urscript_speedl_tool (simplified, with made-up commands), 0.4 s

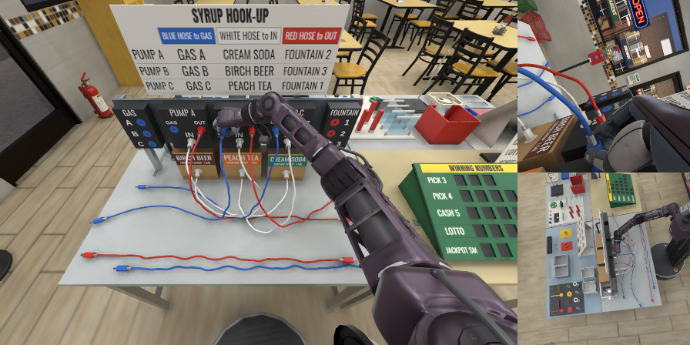R -115 391 517, -37 83 41, -93 -34 -15, 8, tips 17 26 104, 21 48 107, 4 47 106, -8 36 47, -18 35 43. Base. Head -9 49. Camera 665, 0 75 66, 100 0 0

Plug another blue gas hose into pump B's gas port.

speedl(in_tool([0.007, 0.004, -0.003, 0.02, 0.02, 0.04]), a=5)
rq_move(255)
set_thumb([0.003, 0.002, -0.001])
set_index([0.000, 0.000, 0.000])
set_middle([0.000, 0.000, 0.000])
set_ring([0.000, 0.000, 0.000])
set_little([0.000, 0.000, 0.000])
set_base([0.001, 0.000, -0.002])
set_head([0.00, 0.00])
